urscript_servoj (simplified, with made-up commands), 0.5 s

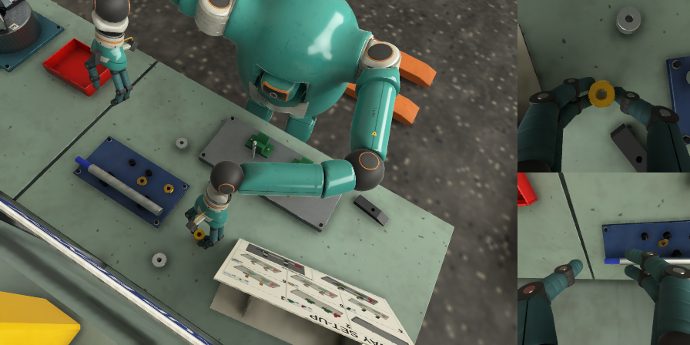R joints 107 117 -61 131 98 -88 -35, 399 -399 1040, 33 -17 -93, 23 97 -10, 52, tips 0 -35 145, 12 34 147, -12 34 147. L joints 111 34 -76 80 -107 72 -39, 624 -42 904, 39 -16 -91, -37 -93 1, 18, tips 0 17 144, 12 -18 146, -12 -17 146. Torso joints 408. Camera 803 106 1766, -43 -7 -90, -36 93 9
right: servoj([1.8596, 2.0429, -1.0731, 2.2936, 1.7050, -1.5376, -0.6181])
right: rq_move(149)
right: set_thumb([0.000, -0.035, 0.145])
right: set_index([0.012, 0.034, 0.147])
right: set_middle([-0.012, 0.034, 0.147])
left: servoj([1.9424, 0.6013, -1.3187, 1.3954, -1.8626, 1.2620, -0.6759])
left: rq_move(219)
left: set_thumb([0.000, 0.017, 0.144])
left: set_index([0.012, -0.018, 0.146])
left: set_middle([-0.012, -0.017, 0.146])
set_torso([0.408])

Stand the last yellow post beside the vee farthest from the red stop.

right: servoj([1.8553, 2.0419, -1.0780, 2.2945, 1.7011, -1.5325, -0.6174])
right: rq_move(148)
right: set_thumb([0.000, -0.036, 0.145])
right: set_index([0.012, 0.035, 0.147])
right: set_middle([-0.012, 0.035, 0.147])
left: servoj([1.9827, 0.7859, -1.2459, 1.8393, -1.7973, 1.3597, -0.3350])
left: rq_move(249)
left: set_thumb([0.000, -0.012, 0.127])
left: set_index([0.012, 0.007, 0.135])
left: set_middle([-0.012, 0.008, 0.134])
set_torso([0.409])
